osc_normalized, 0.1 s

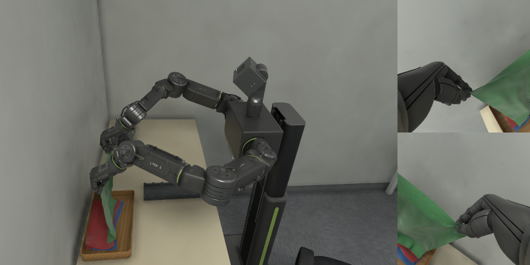R 652 10 327, 11 1 -99, 99 0 11, 0, tips 12 34 105, 18 45 106, 2 43 106, -11 38 103, -23 40 92. L 651 249 344, 10 -6 -99, -99 0 -10, 0, tips 12 -39 104, 19 -42 106, 3 -36 104, -11 -38 102, -24 -40 91. Base. Camera 479 1065 1069, -16 -84 -52, -99 14 7

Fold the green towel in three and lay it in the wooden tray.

[0.000, 0.000, 0.000, 0.000, 0.000, 0.000, 1.00, 0.000, 0.000, 0.000, 0.000, 0.000, 0.000, 0.000, 0.000, 0.000, 0.000, 0.000, 0.000, 0.000, 0.000, 0.000, 0.000, 0.000, 0.000, 0.000, 0.000, 0.000, 1.00, 0.000, 0.000, 0.000, 0.000, 0.000, 0.000, 0.000, 0.000, 0.000, 0.000, 0.000, 0.000, 0.000, 0.000, 0.000, 0.000, 0.000, 0.000]
